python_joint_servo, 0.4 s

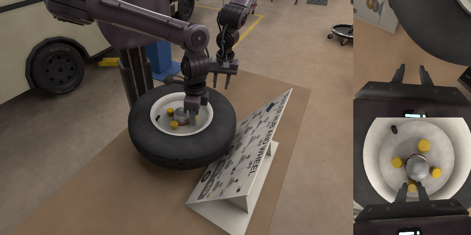R joints 105 -1 -117 82 -65 18 123, 477 46 165, 0 0 -100, -77 64 0, 26. L joints 114 65 -130 131 -70 -4 -69, 344 260 146, 0 -1 -100, -65 -76 0, 38. Torso joints 785. Base. Camera 899 -212 664, -64 29 -71, 45 89 -4
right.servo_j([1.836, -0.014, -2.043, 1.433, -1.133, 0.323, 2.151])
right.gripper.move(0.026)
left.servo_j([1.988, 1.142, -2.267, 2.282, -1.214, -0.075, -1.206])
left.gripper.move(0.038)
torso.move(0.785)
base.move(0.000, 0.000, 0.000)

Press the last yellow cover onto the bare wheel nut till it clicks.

right.servo_j([1.810, -0.020, -2.055, 1.421, -1.119, 0.304, 2.147])
right.gripper.move(0.015)
